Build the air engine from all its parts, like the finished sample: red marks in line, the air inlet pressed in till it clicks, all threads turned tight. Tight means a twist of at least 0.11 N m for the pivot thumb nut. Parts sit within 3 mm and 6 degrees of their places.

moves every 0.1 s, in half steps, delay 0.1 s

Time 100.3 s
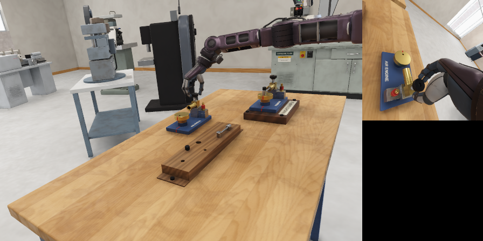C521 R505565498500600500404500471031t512518604i520561605m505562606r492534555l482533550e587514478

hold
hold
hold
R502498498502506500500t500504500i500496500m500495499
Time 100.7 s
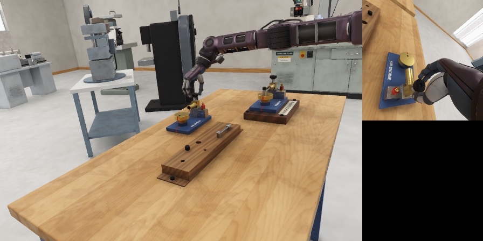C521 R505565498499600500407499463031t512518604i520561605m505562606r492534555l482533550e583516475

R502498498502516500500
R502496498500542498500t500504500m500495500
R502496498500568500500t500499500i500496500m500496500
R504498496500582502500i500501500m500496500
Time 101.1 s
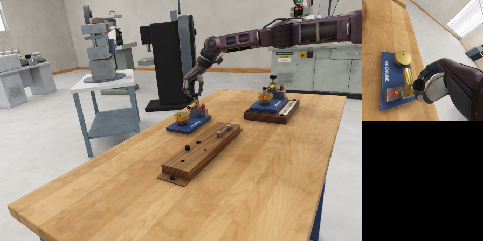C521 R505565498501600501402501482024t512521604i520558605m505557605r492534555l482533550e587515478

R504498494498586502500t501501500i500501500m500499500
R502498496498590500500t501509498i499497499m500496498r500500499l500500499
R500498496500596500500t502517496i499492498m500492497r500500497l501500498
R500498498500602502500t502520494i499490498m500489496
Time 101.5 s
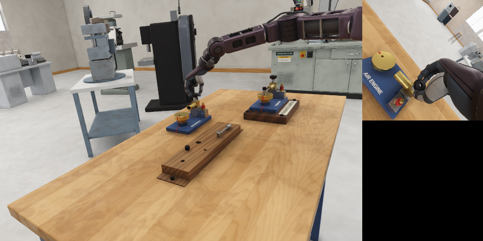C521 R505565498501600500409501542022t512522604i520557605m505556605r492534555l482533550e593510482

R500498498500608502500l501500498
R500498498500616502500t502519494i499491498r500500498l501500498e429498452
R502498498500620500500t503520494r500500498e414496432
R502500498500616500500m499490496r500500498l500500498e402494411
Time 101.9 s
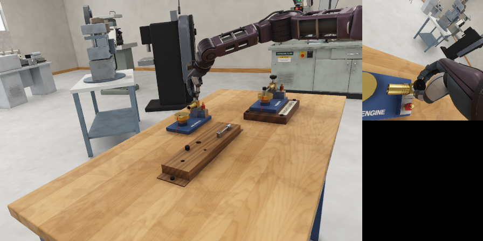C521 R505565498499600500463500593020t512522604i520556605m506555605r492534552l483533547e584508476

R502498498500594498500e410500404
R504500500502574498500r500500498l500500498
R502498498502548500500
R502496498500524502500
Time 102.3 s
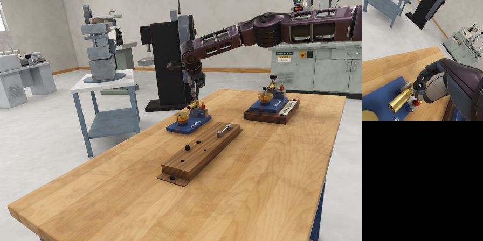C521 R505566498500600500524500597020t512522604i520555605m505555605r492534550l482533545e566509458

Rr500501498l500501499
hold
hold
R502498498502490500500t502512497i499495499m500495498
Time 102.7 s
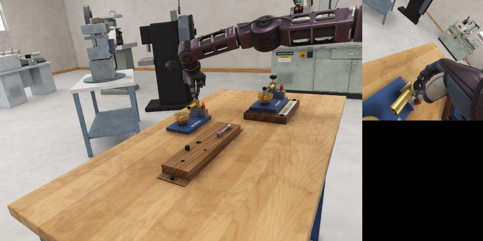C521 R505565498499600500530500596020t512522604i520555605m505555605r492535548l482534544e563511452

R502498498502474500500t500501500i500499500m500499500r500500501
R502498500500448498500t500498500i500502500m500502500e548446561
R504498498498424498500t500496500i500504500m500504500
R504500496498406500500t499497500i500505500m500505500l500499500e582476588
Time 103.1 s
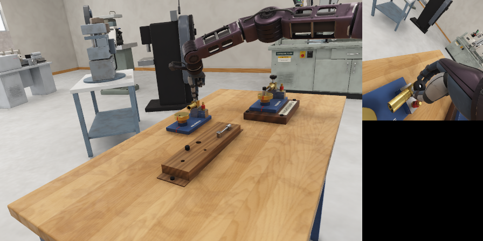C521 R505565498500600501505499600024t513519605i520556605m505556605r492535549l482534544e568505460

R502500494498396500500i500503500m500503500e592506586
R500494496500390502500t500499500m500502500r500500502l500500501
R500494496500388502500i500501500r500500503l500500503
R502494496500394502500r500500503
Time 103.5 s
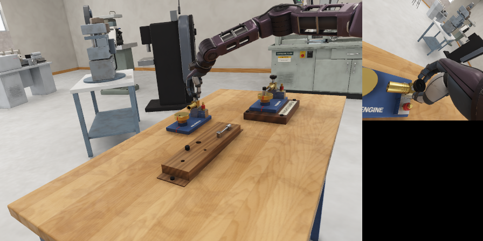C521 R505566498500600500439500579030t512517605i520560605m505561605r492535550l482533544e584503476

R502496496500402502500m501500500r499500503l500500504
R500496498500408502500
R500496498500412502500r500500502l500500503
R500496500500416500500
